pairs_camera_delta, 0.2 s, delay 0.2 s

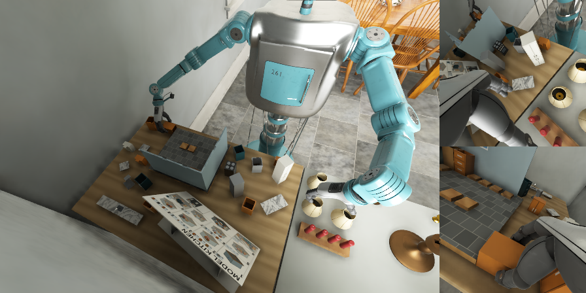R -311 -115 1178, 37 62 69, -38 78 -50, 43, tips 15 17 124, 24 75 126, 7 75 125. L 357 185 630, 35 68 65, 75 21 -62, 96, tips 15 12 123, 21 -106 124, 4 -106 125. Base. Camera 917, -6 -56 -82

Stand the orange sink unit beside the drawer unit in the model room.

R: position x=-4 y=-8 z=-20 rotation rx=+3.1 ry=-3.2 rz=+6.2 grip=-15 thumb thumb_x=+1 thumb_y=+14 thumb_z=-2 index index_x=-1 index_y=-8 index_z=-1 middle middle_x=+0 middle_y=-8 middle_z=-2 | L: position x=+0 y=+0 z=+0 | base forward=+0 left=+0 turn_left=+0.0
